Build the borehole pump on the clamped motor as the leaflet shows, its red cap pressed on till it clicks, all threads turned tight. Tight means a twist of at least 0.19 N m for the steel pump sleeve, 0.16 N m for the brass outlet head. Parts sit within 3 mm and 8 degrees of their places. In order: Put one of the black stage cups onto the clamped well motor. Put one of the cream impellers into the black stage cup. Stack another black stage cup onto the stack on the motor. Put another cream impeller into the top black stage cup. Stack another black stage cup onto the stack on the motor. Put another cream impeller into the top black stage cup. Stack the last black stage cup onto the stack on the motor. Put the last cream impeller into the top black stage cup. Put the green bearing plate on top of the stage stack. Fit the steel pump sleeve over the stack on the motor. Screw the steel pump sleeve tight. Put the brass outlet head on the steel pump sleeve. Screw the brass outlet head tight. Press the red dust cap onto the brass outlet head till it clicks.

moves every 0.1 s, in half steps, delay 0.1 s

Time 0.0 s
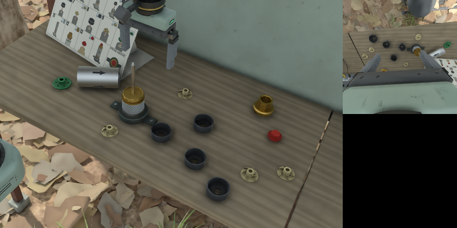C545 R489646442500600500413500550110e400589427

hold
B500495500
B500482500
B500467500
B500458500
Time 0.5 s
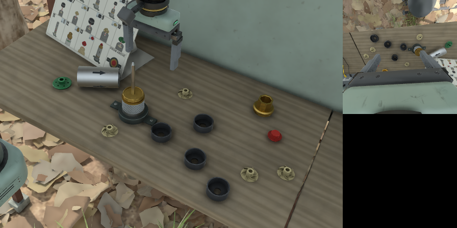C545 R493646440500600500413500550110e403589425

B500461500
B500472500
hold
hold
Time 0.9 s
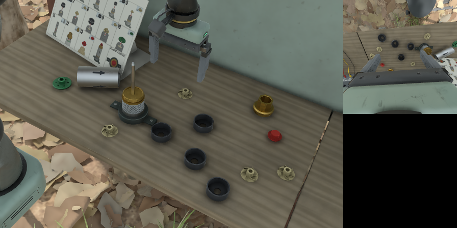C545 R507646432500600500413500550110e417589417

hold
hold
hold
hold
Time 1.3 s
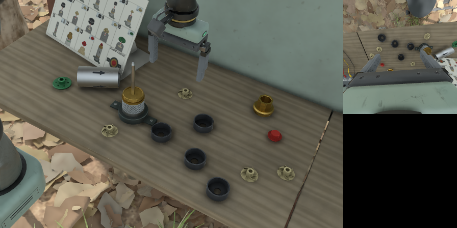C545 R506646433500600500413500550110e417589417

R498514508498498502478
R499532516494496502500
R497558530490494504500
R494578540486492507500
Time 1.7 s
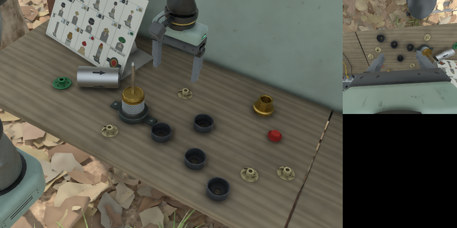C545 R505651436499600497412500548088e417589418

R494592548484490509500
R494596550484490507500
R494596550484490507500
R494596550484490507500
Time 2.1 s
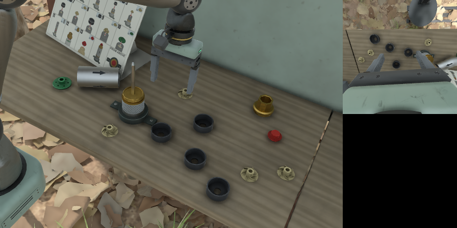C545 R504671446493599485409500541088e424592423

R496596550484490507500
R496596550484488507500
R494596550482488507500
R494596550482490505500
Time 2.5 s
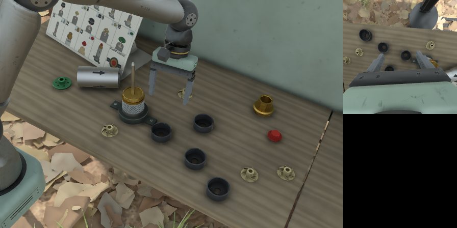C545 R503696458489595470405500533088e438601436

R496596550484490505500
R496594550484490505500
R496592548484490505500
R496584544484490503500
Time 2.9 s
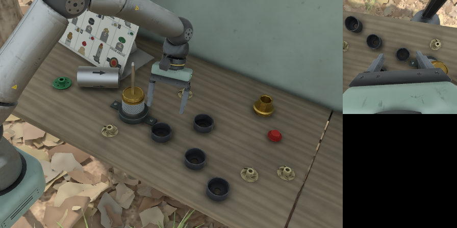C545 R502714468488590459404500526088e445610447

R497562532488492503500
R499540522494496500500
R500518510498498500500
R500506502
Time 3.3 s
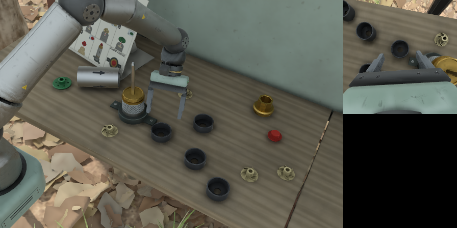C545 R502726475489587451402500522088e451622457

hold
hold
R498510494
R497526484
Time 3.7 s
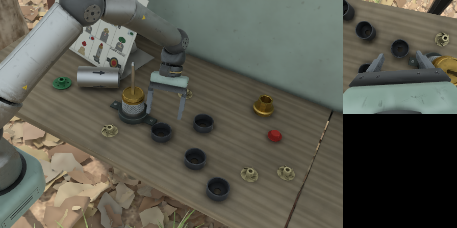C545 R502727475489587451402500521088e451622458

R495546472
R492558464
R493550468
R497534480
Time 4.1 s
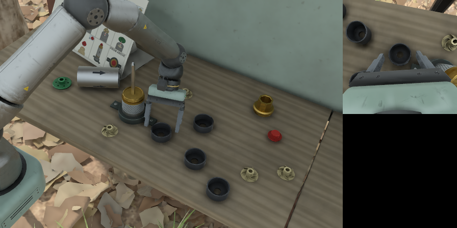C545 R500738468489587451402500521088e454625458

R500516492
hold
hold
R498500500500500500463
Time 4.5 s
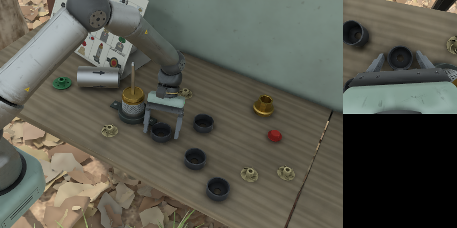C545 R500740467489587451402500521088e454626458

hold
R500500500
hold
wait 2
R500486500
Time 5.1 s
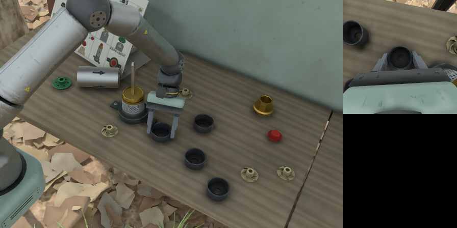C545 R500740467489587451402500521065e454626458

R500470500
R498446500
R498426502500498500500
R494412506500492500500
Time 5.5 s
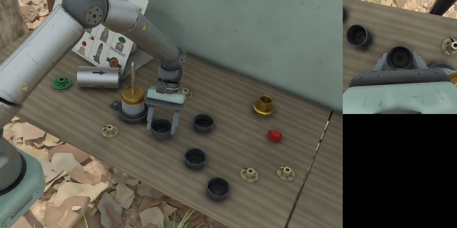C545 R500734467489587451402500521065e452622456

R490408510498488500500
R487408515498482500500
R483408519500476500500
R477408523500472500500
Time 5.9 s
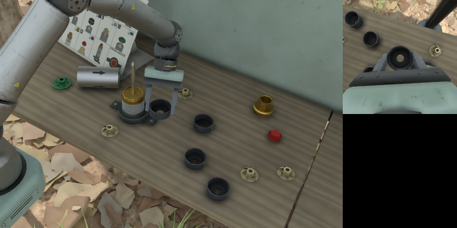C545 R498711469495587450400500510065e440609451

R473410529498468500500
R473414531498464502500
R471418533500462502500
R464434538500464500500
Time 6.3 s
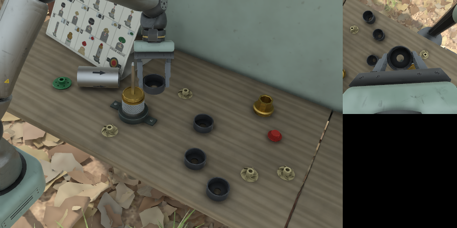C545 R492692476508587450401499484065e429600446

R458452544500464500500
R456474548500466500500
R454492546500468500500
R462504538500476500500
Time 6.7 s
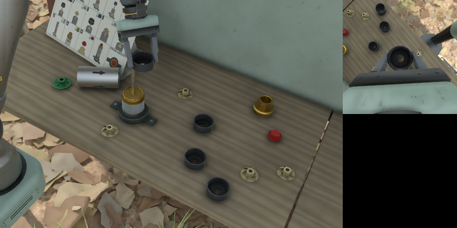C545 R483683485521587454409500458065e421596445

R475508527500486500500
R489506513
hold
hold
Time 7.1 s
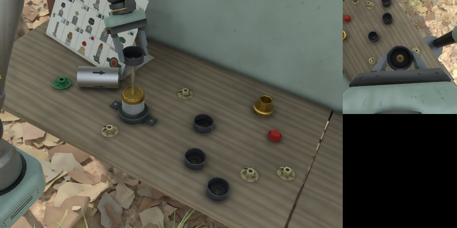C545 R478684490525586456414500450065e420596445

hold
R500510500
R500524500e514506503
R502548500
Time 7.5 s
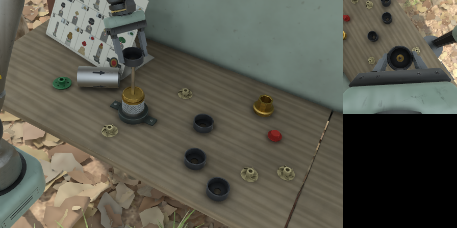C545 R478685490525587456413500450065e420596446

R502566500500498500500
R500578500
R500582500
R502580500
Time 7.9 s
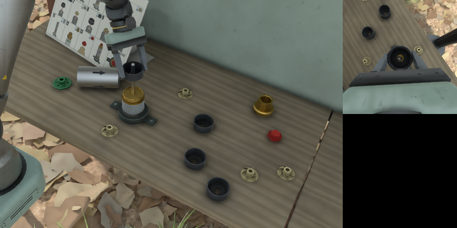C545 R478700490525586456414500449065e424600449

R500574500
R500558500
R500542500
R498524500
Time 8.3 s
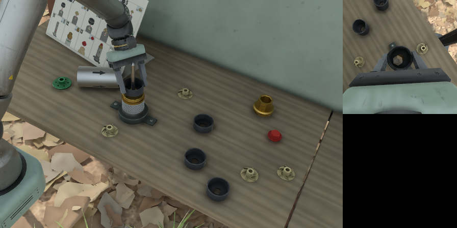C545 R478715490525586456414500449065e429605455

R500512502
R500506500
hold
hold
R500502500500500500515
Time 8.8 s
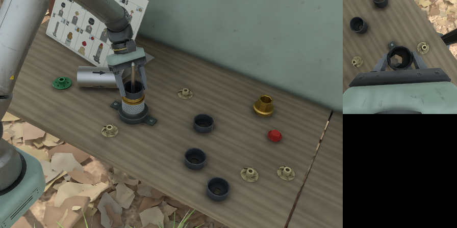C545 R478717490525587457414500449065e430606457

hold
hold
hold
hold
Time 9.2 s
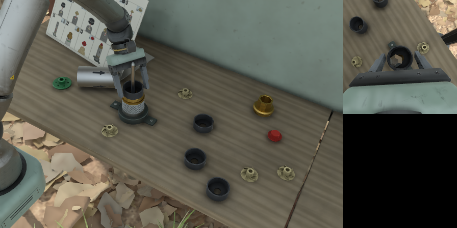C545 R478718490525587457414500449080e430606457

hold
R498488506
R493474512
R485454523
R481438533
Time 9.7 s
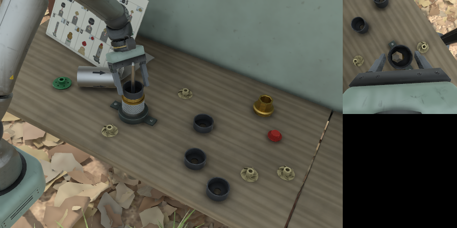C545 R477715492525587457414500449080e429605456

R488436539500498500500
R498446540500496500500
R514468539500492500500
R530490539500486500500
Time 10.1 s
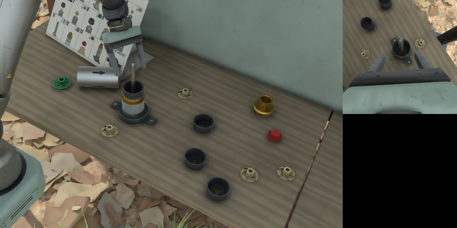C545 R475702500526587458415500448080e426603456

R550514538500482500500
R564534539500478500464
R576548539500476500500
R580556539500474500500
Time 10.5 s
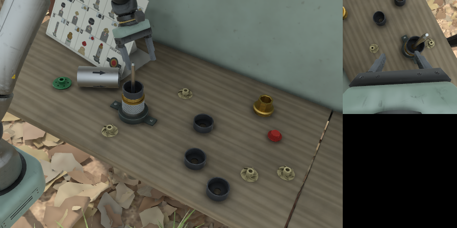C545 R487705509532587462424499435053e433612463

R584560538500472498500
R584560540500472498500
R580558539502474500500
R574554535502476500500
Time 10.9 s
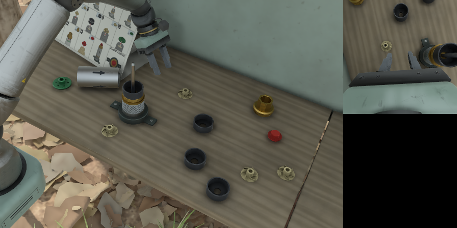C545 R503716517538586467436499423044e440621468

R555540526502482498500
R535524514500488498500
R516510507
hold
